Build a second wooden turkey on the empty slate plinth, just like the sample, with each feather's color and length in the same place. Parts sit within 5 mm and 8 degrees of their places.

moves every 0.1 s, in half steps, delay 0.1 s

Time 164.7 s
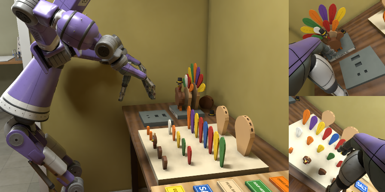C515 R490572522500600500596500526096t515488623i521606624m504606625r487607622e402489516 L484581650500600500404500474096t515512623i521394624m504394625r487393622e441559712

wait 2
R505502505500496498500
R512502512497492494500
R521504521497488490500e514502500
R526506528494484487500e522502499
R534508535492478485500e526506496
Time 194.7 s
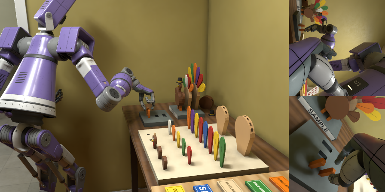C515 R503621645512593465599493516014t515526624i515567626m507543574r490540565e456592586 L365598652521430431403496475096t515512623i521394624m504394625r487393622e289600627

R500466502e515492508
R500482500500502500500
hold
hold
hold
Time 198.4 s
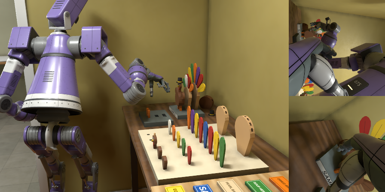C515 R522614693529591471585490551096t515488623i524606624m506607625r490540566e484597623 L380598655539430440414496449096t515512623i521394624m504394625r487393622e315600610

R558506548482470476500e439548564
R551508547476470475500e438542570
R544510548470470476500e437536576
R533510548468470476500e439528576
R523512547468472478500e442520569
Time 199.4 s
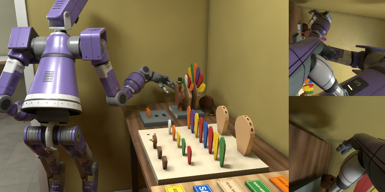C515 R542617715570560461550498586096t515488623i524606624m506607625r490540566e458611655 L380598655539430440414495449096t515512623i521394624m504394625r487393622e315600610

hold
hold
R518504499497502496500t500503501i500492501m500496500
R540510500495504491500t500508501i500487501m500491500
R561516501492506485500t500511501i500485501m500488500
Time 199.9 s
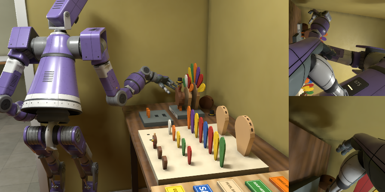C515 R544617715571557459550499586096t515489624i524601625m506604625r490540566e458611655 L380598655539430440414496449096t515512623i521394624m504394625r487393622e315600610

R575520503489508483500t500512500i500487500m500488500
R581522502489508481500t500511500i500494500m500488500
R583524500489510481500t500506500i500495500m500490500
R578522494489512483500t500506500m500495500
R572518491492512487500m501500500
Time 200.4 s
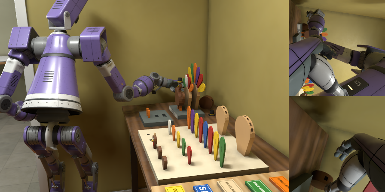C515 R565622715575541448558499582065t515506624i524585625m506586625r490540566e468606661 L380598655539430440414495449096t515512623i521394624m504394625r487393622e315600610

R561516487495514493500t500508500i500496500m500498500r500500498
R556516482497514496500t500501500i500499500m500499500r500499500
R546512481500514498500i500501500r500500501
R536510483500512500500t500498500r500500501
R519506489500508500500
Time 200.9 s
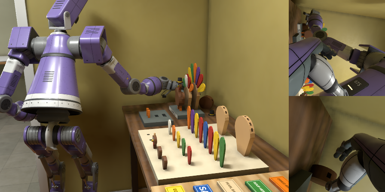C515 R579626710569535437568498574059t515510624i524584625m506585626r490540566e478598669 L380598655539430440414495449096t515512623i521394624m504394625r487393622e315600610

hold
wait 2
R500500500
hold
R506502497
R513506490
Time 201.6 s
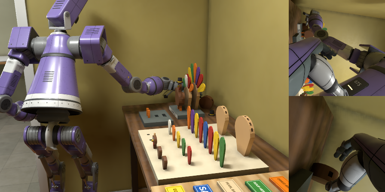C515 R581627709568535436569499572060t515509624i524584625m506585626r490540566e479596670 L380598655539430440414496449096t515512623i521394624m504394625r487393622e315600610

R518510485
R518510483
R518510483
R518510483
R520510483
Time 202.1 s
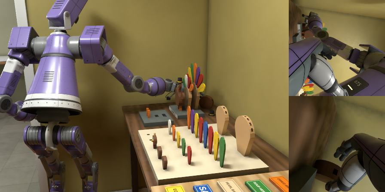C515 R585629705568535436569499572060t515509624i524584625m506585626r490540566e482594669 L380598655539430440414496449096t515512623i521394624m504394625r487393622e315600610

R518508483
R512506488
hold
hold
R500500500t500503500i500497500m500497500
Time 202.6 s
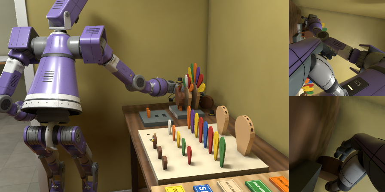C515 R588631702568535436569499572060t515509624i524584625m506585626r490540566e484593668 L380598655539430440414495449096t515512623i521394624m504394625r487393622e315600610

Rt500505500i500495500m500495500
Rt500505500i500495500m500495500
Rt500504500i500495500m500495500
Rt500504500i500495500m500495500
Rt500504500i500495500m500495500
Rt500504500i500495500m500495500
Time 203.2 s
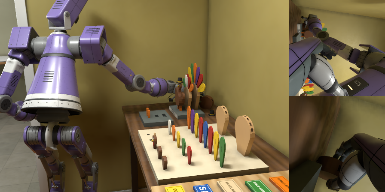C515 R588631702568535436569499572047t515515624i524577625m506577626r490540566e484593668 L380598655539430440414496449096t515512623i521394624m504394625r487393622e315600610

Rt500504500i500495500m500495500
Rt500504500i500495500m500495500
Rt500504500i500495500m500494500
Rt500504500i500495500m500494500
Rt500499500i500495500m500500499
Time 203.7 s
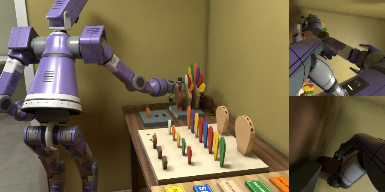C515 R588631702568535436569499572034t515521625i524569625m506570626r490540566e484593668 L380598655539430440414495449096t515512623i521394624m504394625r487393622e315600610

Rt500502500i500499500m500498499
Rt501512498i499496499m500494498r500500499
Rt502523495i499492498m500489497r500500497
Rt502528492i498488496m500487495
Rt502526492r500500497
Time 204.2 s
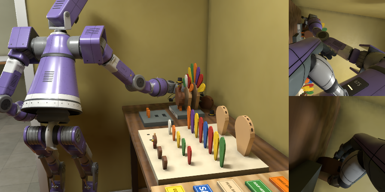C515 R588631702568535436569499572030t515522625i524567626m506568625r490540565e484593668 L380598655539430440414496449096t515512623i521394624m504394625r487393622e315600610

Rt502526492i498486496m499485495r500500497
hold
Rr500500497
hold
Rr500501497
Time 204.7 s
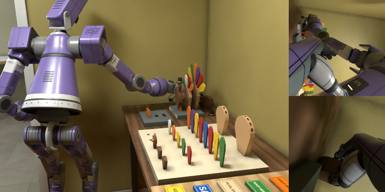C515 R588631702568535436569499572029t515523624i523567626m506568626r490540560e484593668 L380598655539430440414496449096t515512623i521394624m504394625r487393622e315600610

hold
hold
R500492502m500485494r500501498
R499482506500498500500
R491480522500490498500
R483482535497484496500
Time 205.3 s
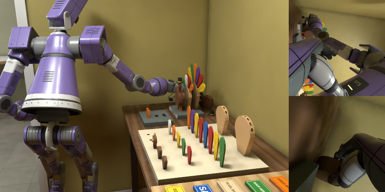C515 R588629702568535436569499572029t516523624i523567626m507568626r490542556e484593668 L380598655539430440414495449096t515512623i521394624m504394625r487393622e315600610

R478484544497482496500
R477484548497482496500
R475484548497480494500
R470488543497480496500
R463488536497480496500
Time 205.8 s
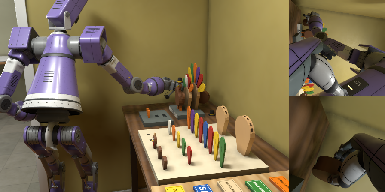C515 R583624714579532447556498583029t516523624i523567626m507568626r490542556e481596666 L380598655539430440414496449096t515512623i521394624m504394625r487393622e315600610

R456488529497480496500
R436490520498476498500
R421490510500474498500
R411490499500474498500
R410492493500476498500
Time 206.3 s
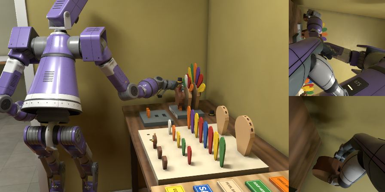C515 R569622722589529464538498592029t516523624i523567626m507568626r490542556e474604656 L380598655539430440414496449096t515512623i521394624m504394625r487393622e315600610

R409494489500476500500
R411494487500478500500
R411488485498484498500
R415480484497492496500
R416468480499504496500
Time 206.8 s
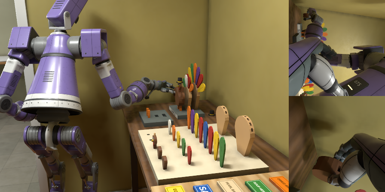C515 R545619720594529483518499598029t516523624i523567626m507568626r490542556e464610638 L380598655539430440414496449096t515512623i521394624m504394625r487393622e315600610

R419454474499518494500e447516494
R424448467497528492500e472508504
R436446463497536492500e490504514
R447456457499540494500e497502521
R452462452501542496500e491504524
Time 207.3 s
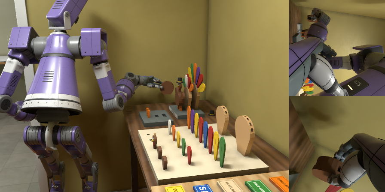C515 R525608712592524468533499594029t516523624i523567626m507568626r490542556e455613635 L380598655539430440414496449096t515512623i521394624m504394625r487393622e315600610

R462476449502540498500e499502518
R469484444502540500500e496502517
R477492441504540501500t500526492i499487496r500501500e494502511
R480498436505540503500e491502507
R482502436505540503500e485504506
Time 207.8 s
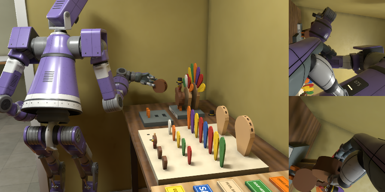C515 R514602697575524439564497577029t516523624i524567626m507568626r490542556e454613639 L380598655539430440414496449096t515512623i521394624m504394625r487393622e315600610

R484502434505540503500e479504507
R484502434505540503500e479504505
R484502434505540503500
R484502432505540503500
R484502434505538503500
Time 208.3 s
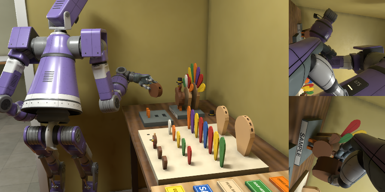C515 R509603678549530418586497550029t515523624i524566625m507568626r490543556e449614639 L380598655539430440414495449096t515512623i521394624m504394625r487393622e315600610

R484502434505538503500e467504509
R484502436505538503500e458504514
R485504440503536504500e462504514
R485510442503534504500
R490522459502522502500
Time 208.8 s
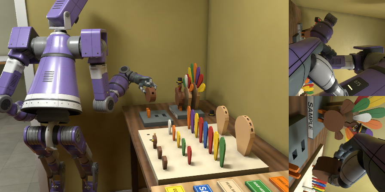C515 R503604661517535408598499518029t515523624i524566625m507568626r490543556e440615641 L380598655539430440414496449096t515512623i521394624m504394625r487393622e315600610

R495530481500510500500t502526492m498484493
R499522494500504500500
R500508500
R500500502500500500500
hold
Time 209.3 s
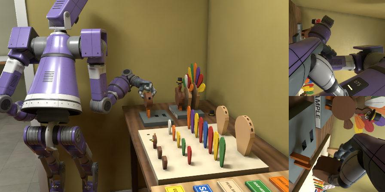C515 R501609655507536407600500507029t515523624i524566625m506567625r490543556e438616640 L380598655539430440414495449096t515512623i521394624m504394625r487393622e315600610

R500500500
R500504500498502500500
R500510502496504499500
R500512502496504499500
R502514502496504499500
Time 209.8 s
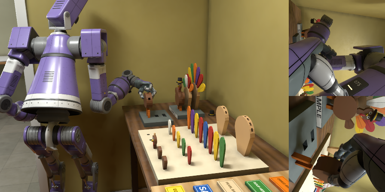C515 R501610655505534406600500505029t515523624i524566625m505567625r490543556e438616640 L380598655539430440414495449096t515512623i521394624m504394625r487393622e315600610

R502514502496504501500
R500512502496502501500
R500512500
R500512500
R500508500
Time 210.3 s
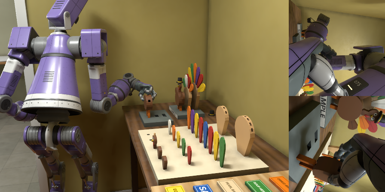C515 R502614655503532405600500503029t515523624i524566625m505567625r490543556e437616641 L380598655539430440414495449096t515512623i521394624m504394625r487393622e315600610

hold
hold
hold
R500506500
R500512500
R500514500e505500493
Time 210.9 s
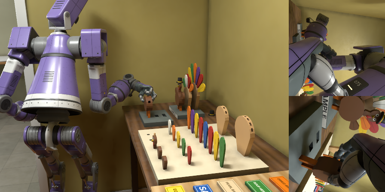C515 R502615655503532405600500503029t515523624i524566625m505567625r490543556e437616640 L380598655539430440414495449096t515512623i521394624m504394625r487393622e315600610

R500512500t501520495i499491498m500488496e513500490
Rt500507499i500497499m500496499e511500492
Rt500499500i500501500m500501500
Rt500499500i500501500m500501500
Rt500499500i500502500m500502500
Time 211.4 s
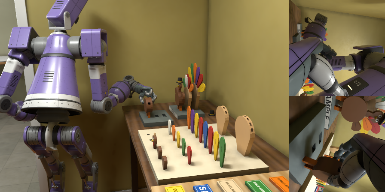C515 R502617655503532405600500503032t515521625i524568626m506569626r490543556e439616639 L380598655539430440414496449096t515512623i521394624m504394625r487393622e314600610

Rt500498500i500502500m500502500
Rt500495500i500507500m500506500r500499502
Rt500491500i500511500m500510500r500499505
Rt500489500i500514500m500513500r500497506
Rt500493500r500498506
Rm500505499r500499505
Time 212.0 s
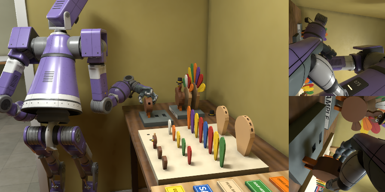C515 R502617655503532405600500503056t515511625i524582626m506582626r490541561e439616639 L380598655539430440414495449096t515512623i521394624m504394625r487393622e314600610

Ri499501500
Rr500500502
hold
R500494514e493500521
R499488533t500501500i500499500m501498500e496500539
R503480548502498502500t500506500i500494500m501493500
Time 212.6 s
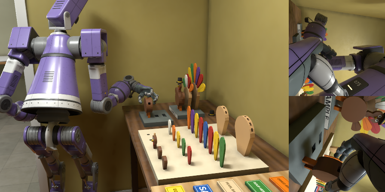C515 R502617656503532405600500503061t515509625i523584626m506585625r490540566e438616640 L380598655539431440414496449096t515512623i521394624m504394625r487393622e314600610

R508470553504494501500t500511500i500489500m500488500e506496552
R521454545509484503500t500511500i500489500m500488500e503494546
R533440531513474504500t500509500i500495500m500495500e503496532
R541432520517468506500t500503499i500496499m500497500
R545430518517466506500t500500499m500499500
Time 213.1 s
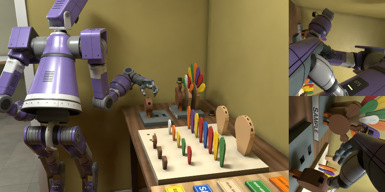C515 R506607668512538408599502514037t515520625i523573626m506572625r490540566e439615652 L380598655539430440414495449096t515512623i521394624m504394625r487393622e315600610

R549428519517466506500t500506498i500494499m500495499r500500499
R547432519517468504500t500502500i500499500m500499500r500500501
R545432518517468504500t500508499i500497500m500496499r500500499e559488517
R541436516515468504500t500498501i500502501m500502501r500500501e563484517
R534448511513474504500t500498501e547484519
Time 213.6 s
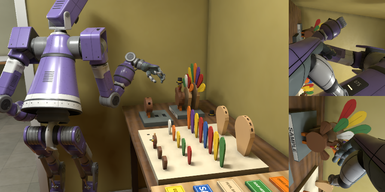C515 R519589673536553423590502543028t515525624i523569625m506569625r490540566e450613658 L380598655539430440414496449096t515512623i521394624m504394625r487393622e315600610

R526462508510482502500
R513480504504490501500
hold
R502500500500500500500
hold
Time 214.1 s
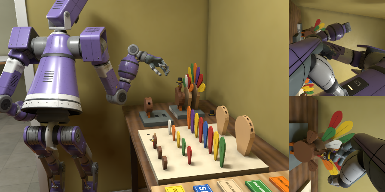C515 R525581676546558433583500556032t515523625i523570626m506570626r490540566e458610661 L380598655539430440414495449096t515512623i521394624m504394625r487393622e315600610

hold
B497500495
B491498484
B483496470
B475494457
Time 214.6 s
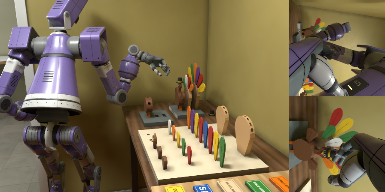C515 R526581672544558432584500554032t515523625i523570626m506570626r490540566e458610658 L381598654538430439413495451096t515512623i521394624m504394625r487393622e314600610

B469493446
B463492437
B459491430
B457491425
B456491423
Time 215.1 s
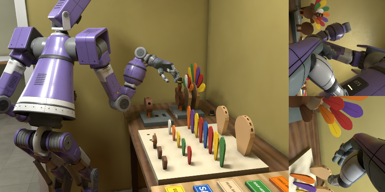C515 R534581625529558424593500536032t515523625i523570626m506570626r490540566e465610626 L388598637525430433405496470096t515512623i521394624m504394625r487393622e314600608

B456491423
B458491427
B462492433
B466493440
B472494451
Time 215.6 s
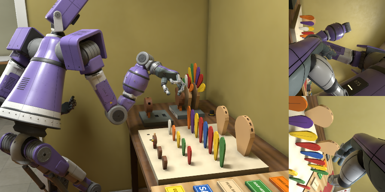C515 R529581561507559419600500509032t515523625i523570626m506570626r490540566e462610581 L392598613505430428400496497096t515512623i521394624m504394625r487393622e312600605

B478495462
B485496474
B493498488
hold
hold
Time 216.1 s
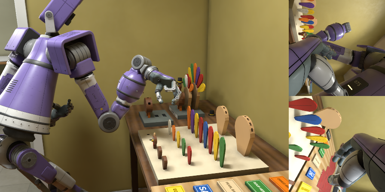C515 R520581533497559419600500497032t515523625i523570626m506570626r490540566e457610562 L391598602496431428401496509096t515512623i521394624m504394625r487393622e311600604

hold
hold
hold
R507500503500498500500
R522500513502494498500
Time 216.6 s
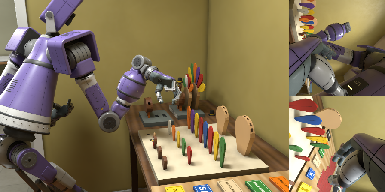C515 R520581534498559419600500497032t515523625i523570626m506570626r490540566e457610562 L391598602496430428401496509096t515512623i521394624m504394625r487393622e311600605

R547502527505488495500e522492497
R571502544509482495500e535484493
R594504561513476494500e545478493
R608506575519472493500e552472494
R618510588523470494500e559466491
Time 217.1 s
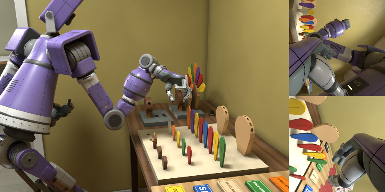C515 R535582543509563423600497509032t515523625i523570626m506570626r490540566e464607561 L391598602496431428401495509096t515512623i521394624m504394625r487393622e311600604

R619512593530470496500e563458487
R615518594534472499500e564452484
R608520589541476504500e564446480
R594522575544484508500e560444479
R580520559546490511500e555442476
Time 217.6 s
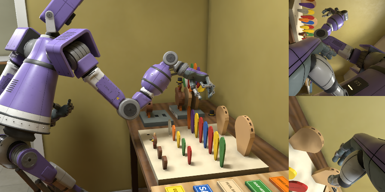C515 R566586568526581447595490530032t515523625i523570626m506571626r490540566e481595558 L391598602497430428401495509096t515512623i521394624m504394625r487393622e311600604

R569518544546498513500e549444475
R559514528547504515500e543444473
R546510513543508516500e535450475
R537506503539512514500e527454476
R528504496532512511500e519464479
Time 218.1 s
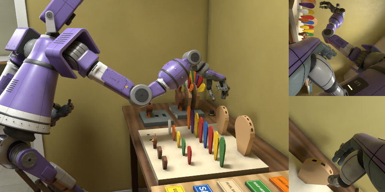C515 R583591579514597482596491526032t515523625i523570626m506571626r490540566e494580552 L391598602496430428401495509096t515512623i521394624m504394625r487393622e311600604

R521498493526510508500e514472484
R514500496517508506500e508484489
hold
hold
hold
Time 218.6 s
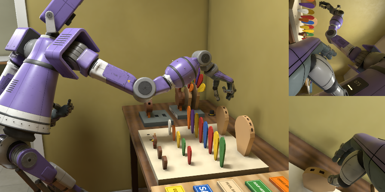C515 R588592579506600501598494516032t515523625i523570626m506571626r490540566e497573549 L391598602496430428401495509096t515512623i521394624m504394625r487393622e311600604

R500500498
R500504498
R500518500
R500534500502500500500
R500544500
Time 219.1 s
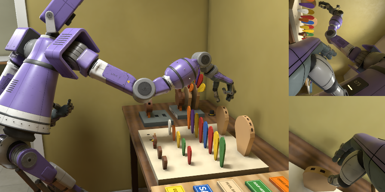C515 R588594579506600501598494517032t515523625i523570626m506571626r490540566e497574549 L391598602496430428401496509096t515512623i521394624m504394625r487393622e311600604

R500546498t500504500i500496500m500496500
R500544500t500506500i500494500m500494500
R500536500i500494500m500494500
R500520500t500505500i500494500m500494500
Rt500504500i500494500m500494500
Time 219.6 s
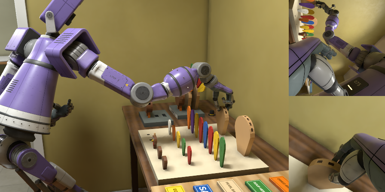C515 R588605579506600502598493516021t515529625i523564626m506565626r490540566e494578548 L391598602496430428401495509096t515512623i521394624m504394625r487393622e311600604

Rt500504500i500494500m500494500
R498502500t500501499i500498499m500499499
Rt500509497i499496498m500496498r500500499
Rt501517494i499493497m499493496r500500497
Rt502522493i499490497m499491496
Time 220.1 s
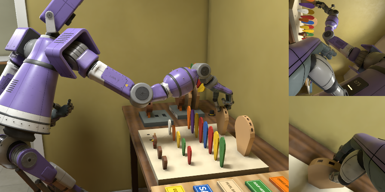C515 R588605578506600501598493516015t515531624i523560625m507561625r490540566e494579548 L391598602496430428401495509096t515512623i521394624m504394625r487393622e311600604

Rr500500497
Rt502520494r500500497
R500500502m500491496r500500497
Ri498490496r500500497
hold
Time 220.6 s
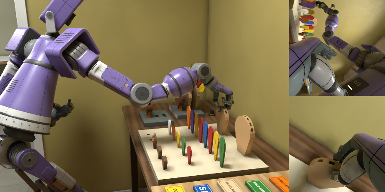C515 R588605579506600501598493516013t515532624i524560626m506561625r490540561e494579548 L391598602496430428401496509096t515512623i521394624m504394625r487393622e311600604

Rr500501497
hold
R500488500
R500468500r500501498
R493448509500500500500
R481442525
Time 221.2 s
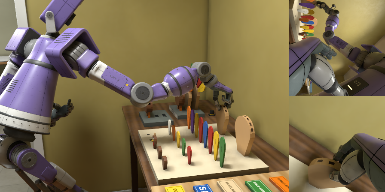C515 R588602579506600501598494516013t515532624i524560625m507561625r490541557e494578548 L391598602496430428401495509096t515512623i521394624m504394625r487393622e311600604

R463452548r500501500
R444472571
R430484585
R424490586
R422492586
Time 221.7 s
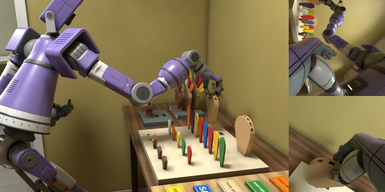C515 R577592593507600501598493516013t515532624i524560625m507561625r490543556e493580552 L391598602496430428401496509096t515512623i521394624m504394625r487393622e311600604

R422492584
R419494583
R419498581
R417500579500500502500
R416500577
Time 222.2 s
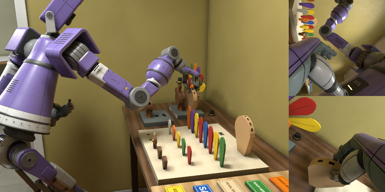C515 R555591615507600501598493516013t515532624i524560625m507561625r490543556e489587563 L391598602496430428401496509096t515512623i521394624m504394625r487393622e311600604

R413502578
R412504576
R414506573t503520493
R412508574
R413510570
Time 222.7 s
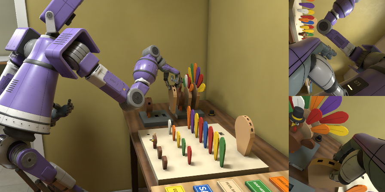C515 R533592635506600501598494516013t515532624i524560625m507560625r490543556e482591576 L391598602496430428401496509096t515512623i521394624m504394625r487393622e311600604

R416512563
R436520546
R465532525e481512505
R489530510
R498514502
